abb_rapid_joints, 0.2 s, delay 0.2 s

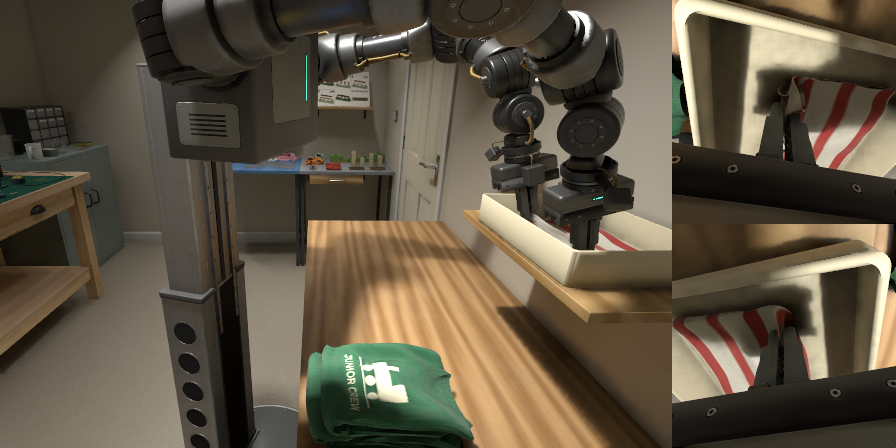R joints 101 12 -122 73 -50 11 47, 673 -119 327, 22 16 -96, -92 -29 -26, 3. L joints 103 0 -119 78 -60 3 97, 624 35 330, 28 -1 -96, 92 29 26, 4. Torso joints 939. Base. Camera 413 -749 566, -22 91 -34, 97 25 2
T_ROB_R: MoveAbsJ [101.3,12.0,-121.8,72.6,-50.4,11.5,47.2], vmax, fine, tool0;
T_ROB_R: g_MoveTo 3.2;
T_ROB_L: MoveAbsJ [102.6,-0.5,-119.3,77.9,-60.1,2.5,96.8], vmax, fine, tool0;
T_ROB_L: g_MoveTo 4.1;
Set_torso [939.2];
Set_base [0.0,0.0,0.0];

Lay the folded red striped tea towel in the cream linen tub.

T_ROB_R: MoveAbsJ [101.4,11.9,-121.8,72.7,-50.4,11.4,47.3], vmax, fine, tool0;
T_ROB_R: g_MoveTo 16.2;
T_ROB_L: MoveAbsJ [102.5,-0.5,-119.3,77.7,-60.1,2.6,96.7], vmax, fine, tool0;
T_ROB_L: g_MoveTo 16.1;
